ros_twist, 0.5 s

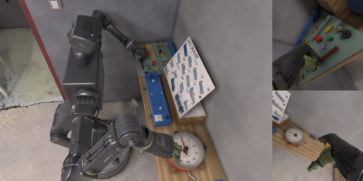R 342 -477 429, 0 0 -100, 100 0 0, 96, tips 15 -12 123, 21 106 124, 4 106 125, -13 107 122, -28 104 102. L 365 419 19, -3 25 -97, -99 -11 0, 0, tips 15 -35 124, 16 -57 126, 7 -44 65, -9 -40 58, -21 -40 52. Base. Camera 233 -730 1095, 5 62 -79, 100 -5 3

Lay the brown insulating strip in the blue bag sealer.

right_twist: {linear: {x: -0.001, y: 0.000, z: 0.000}, angular: {x: 0.00, y: 0.00, z: 0.00}}
right_gripper: {position: 0.096}
right_thumb: {thumb_x: 0.000, thumb_y: 0.000, thumb_z: 0.000}
right_index: {index_x: 0.000, index_y: 0.000, index_z: 0.000}
right_middle: {middle_x: 0.000, middle_y: 0.000, middle_z: 0.000}
right_ring: {ring_x: 0.000, ring_y: 0.000, ring_z: 0.000}
right_little: {little_x: 0.000, little_y: 0.000, little_z: 0.000}
left_twist: {linear: {x: 0.014, y: -0.055, z: 0.151}, angular: {x: 0.00, y: 0.00, z: 0.01}}
left_gripper: {position: 0.000}
left_thumb: {thumb_x: -0.002, thumb_y: 0.014, thumb_z: 0.005}
left_index: {index_x: -0.004, index_y: -0.014, index_z: 0.006}
left_middle: {middle_x: 0.000, middle_y: -0.001, middle_z: -0.001}
left_ring: {ring_x: -0.002, ring_y: -0.003, ring_z: -0.002}
left_little: {little_x: -0.001, little_y: -0.002, little_z: -0.002}
cmd_vel: {linear: {x: 0.000, y: 0.000}, angular: {z: 0.000}}
